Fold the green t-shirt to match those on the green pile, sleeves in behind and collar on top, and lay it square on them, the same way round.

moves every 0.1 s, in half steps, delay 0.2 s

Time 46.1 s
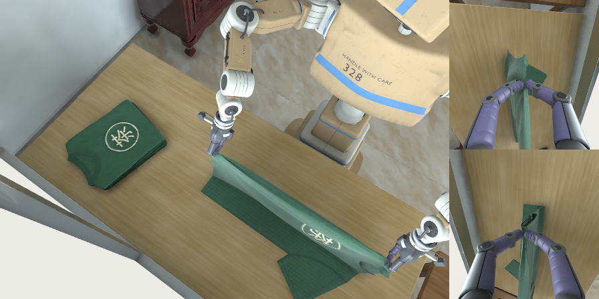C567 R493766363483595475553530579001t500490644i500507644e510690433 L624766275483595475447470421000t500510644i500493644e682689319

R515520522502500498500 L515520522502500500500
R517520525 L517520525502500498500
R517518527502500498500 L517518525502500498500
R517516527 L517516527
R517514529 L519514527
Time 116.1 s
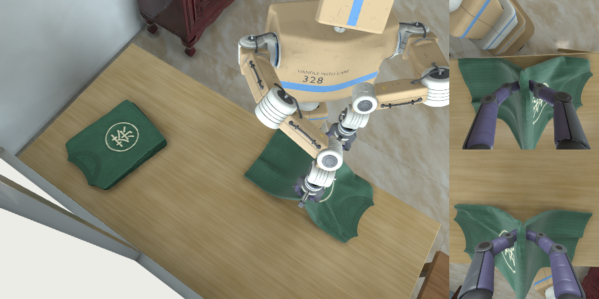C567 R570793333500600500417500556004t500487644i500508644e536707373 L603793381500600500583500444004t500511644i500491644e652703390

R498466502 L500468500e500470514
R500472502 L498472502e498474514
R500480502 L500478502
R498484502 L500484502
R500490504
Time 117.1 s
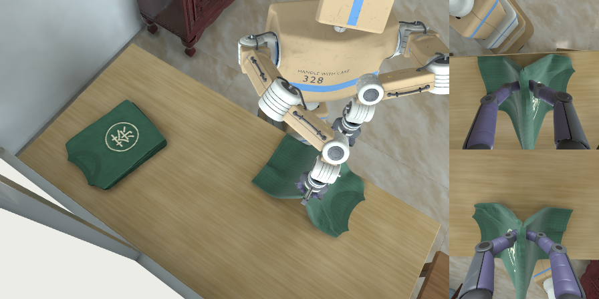C567 R570782332500600500417500556004t500487644i500508644e537702376 L603782380500600500583500444004t500511644i500491644e652695394

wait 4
R500492504 L502492502
R500486504 L502486502
R500480506 L500480502
R502476506 L500476504
R502470504 L502470504
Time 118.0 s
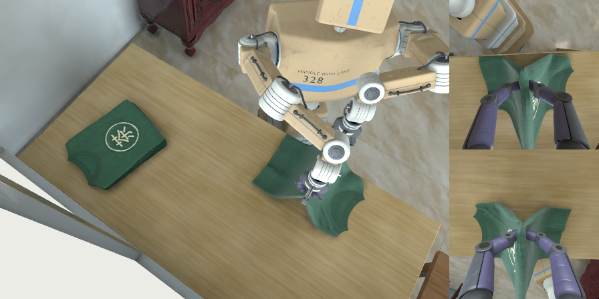C567 R570781332500600500417500556004t500487644i500508644e538701376 L603781380500600500583500444004t500511644i500491644e653694395

R500466504500500498500 L502466502498500500500
R498462504 L500462502
R498458504 L500458502500500498500e493470524
R500456504498500498500 L502456502498500498500e491462532
R500452504 L502452502498500498500e491464530
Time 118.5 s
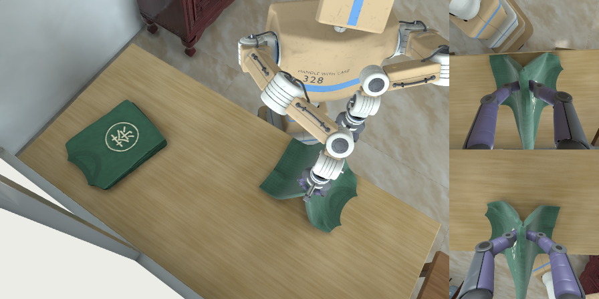C567 R570772332501600500417500556004t500487644i500508644e539697379 L603772381500600500583500444004t500511644i500491644e653690398

R498454506498502498500t500521489 L502452502498502496500
R498454506498502498500 L502454502
R498456504498502496500e503476518 L502456502498502496500
R500458504498502496500e499474520 L502458502e487476530
R498458506496502496500e494478516 L502458502496502496500e483472536
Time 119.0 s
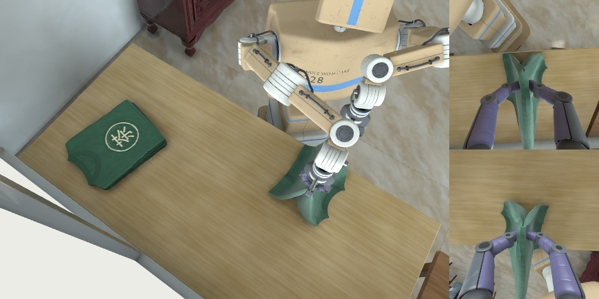C567 R570760332503600498418503557004t500487644i500508644e540691382 L603760380503600498582497443004t500511644i500491644e651681405

R496458508494504494500 L506458500494504494500e479474535
R494460506494508492500 L508460494492508490500e475480535
R492460506492512490500 L510462492492512488500e471482535
R490464508490514488500 L512462490490512488500
R490464508490514486500 L514464488488514488500
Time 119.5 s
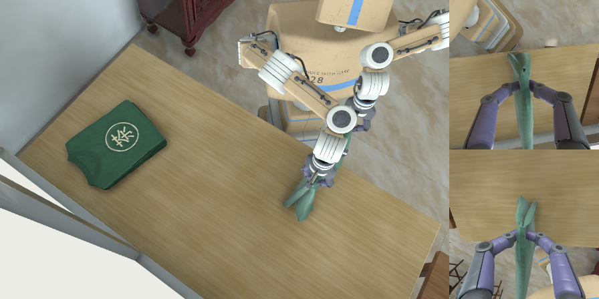C567 R569750332508599494421511560004t500487644i500507644e536684387 L604750379509599493579489440004t500511644i500491644e646674415

R490468508490514488500e446484512 L514468486488516486500
R492470508488516488500 L516470484488516488500
R496474508488514488500 L516476486488514488500
R498478506488512490500 L516480486488512490500
R498480504490514492500 L514482484488512490500
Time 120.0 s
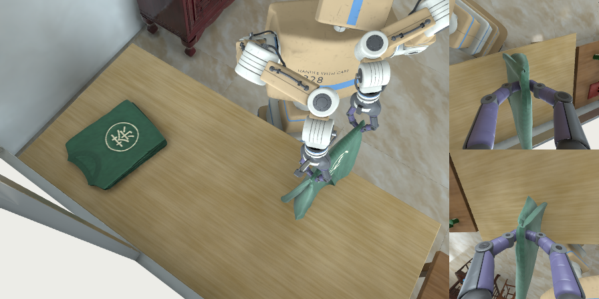C567 R567742333519597482432526569004t500487644i500507644e520679390 L608741374518597482568474431004t500512644i500492644e640670424

R498482504490514492500 L514482484490514490500
R496484506490514492500 L516482484490514492500
R498484506490514492500 L515484482488514492500
R500484504488514492500 L517486480488514492500
R500484502488514492500 L517486480488514494500
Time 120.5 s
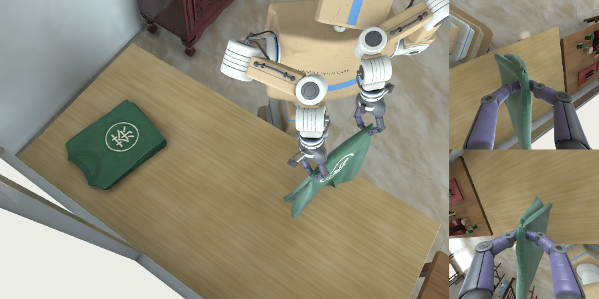C567 R566737334523593470444538573004t500487644i500507644e510679392 L612737369524592470557462427003t500512644i500492644e638668428

R500486502490514494500 L517486480488514494500
R500488502490514494500 L517488478488514494500e514502490
R502488502488514494500 L517490478488514494500e517504482
R502488502488514494500 L517490478488514494500e516500488
R504488502488514494500 L517488476488514494500
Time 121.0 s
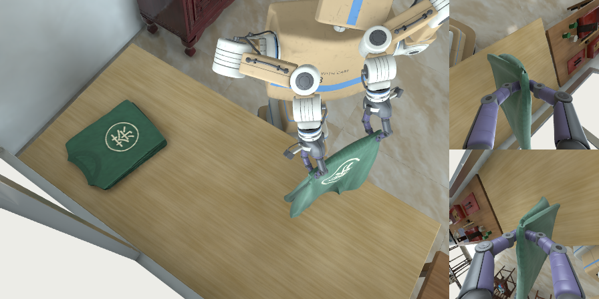C567 R565734333525587458456549575003t500487644i500507643e504679394 L616734362525587458544451425003t500512644i500492644e641667429

R504490502488514494500 L517490476488514494500
R504492500488514496500 L517492474486514494500
R506492500488514496500 L517494474486514494500
R506494498488514496500 L517494472488514496500e524502485
R506494496488514496500 L517494470488514496500
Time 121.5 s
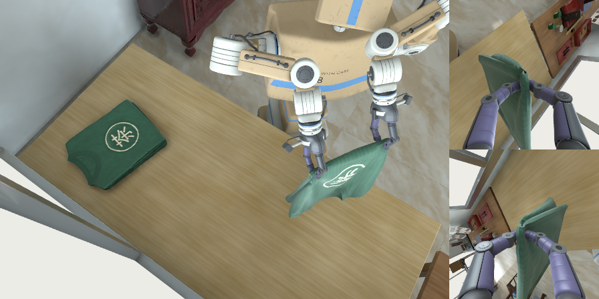C567 R566732332523581446469559575003t500487644i500507643e502679395 L619732355523580445531440426003t500511644i500492644e646666428

R508494496486514496500 L517494470486514496500e529504479
R510494496486514496500 L517492468486514496500e533506475
R512494494488514498500 L519494467486514498500e533508479
R510494492488512498500i500473484 L519496467486514498500
R510494492488512498500 L517496468488514498500
